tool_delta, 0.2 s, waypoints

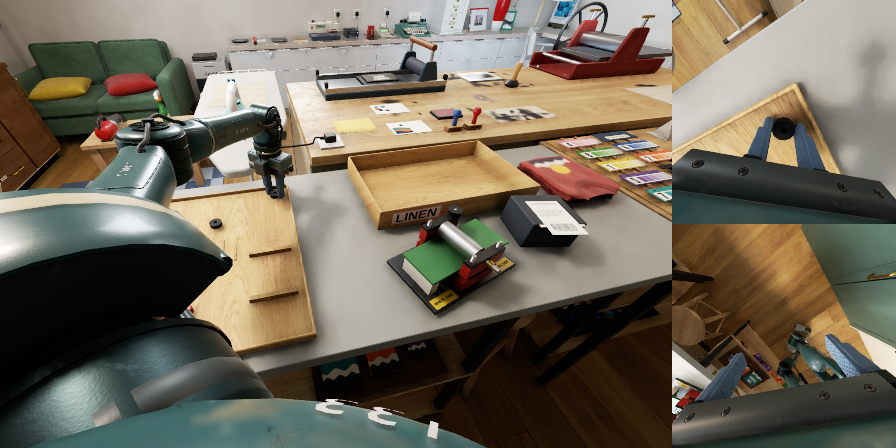R 463 236 -105, -1 100 -1, -16 -1 -99, 110. L -172 467 652, -2 100 -1, 88 1 -48, 30. Base. Head 41 42. Camera 1330, 0 67 74, 100 0 0

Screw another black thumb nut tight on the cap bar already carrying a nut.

R500500500 L500500492499500502480 B500500500 E499500
